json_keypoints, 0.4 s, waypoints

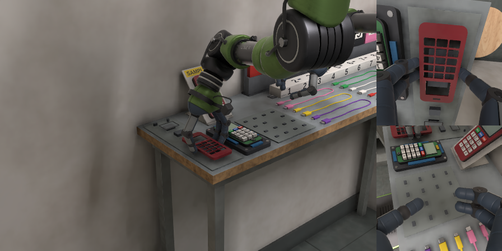R 411 -93 85, 31 65 -70, 95 -27 17, 44, tips 0 -31 129, 12 30 131, -12 30 131. L 417 184 21, 0 -1 -100, 2 100 -1, 59, tips 0 38 145, 12 -38 147, -12 -37 146. Base. Camera -349 811 534, 72 -54 -42, -61 -79 -3
{"right": {"points": [373.2, -170.8, 168.3, 380.3, -84.6, 79.1, 441.1, -102.1, 90.1], "thumb": [0.0, -31.1, 129.3], "index": [11.5, 30.5, 131.0], "middle": [-11.5, 30.2, 131.0]}, "left": {"points": [416.7, 185.5, 140.7, 417.5, 223.4, 20.2, 415.9, 144.5, 21.3], "thumb": [0.0, 38.4, 145.3], "index": [11.5, -37.7, 146.7], "middle": [-11.5, -37.4, 146.3]}, "base": [0.0, 0.0, 0.000]}

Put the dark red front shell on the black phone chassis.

{"right": {"points": [373.1, -170.8, 168.3, 380.2, -84.6, 79.1, 440.9, -102.1, 90.2], "thumb": [0.0, -31.1, 130.0], "index": [11.5, 30.2, 130.9], "middle": [-11.5, 30.5, 131.2]}, "left": {"points": [416.8, 157.5, 165.4, 417.6, 188.1, 45.0, 416.2, 123.7, 45.8], "thumb": [0.0, 35.1, 144.9], "index": [11.5, -35.6, 145.9], "middle": [-11.5, -34.3, 145.8]}}
